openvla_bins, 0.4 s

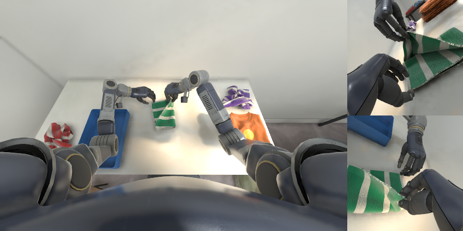R -15 -90 681, -5 45 89, -94 -33 12, 0, tips 14 39 125, 23 52 126, 4 52 126, -13 47 121, -28 49 109. L -151 -89 746, 36 38 85, -91 33 24, 30, tips 15 -24 124, 21 -69 125, 4 -69 125, -13 -70 122, -27 -72 109. Base. Head 0 62. Camera 666, 0 -47 -88

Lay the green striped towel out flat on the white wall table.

128 128 128 128 128 128 1 128 128 128 128 128 128 128 128 128 128 128 128 128 128 128 136 135 141 127 124 130 80 128 128 128 128 128 128 128 128 128 128 128 128 128 128 128 128 128 128 128 128
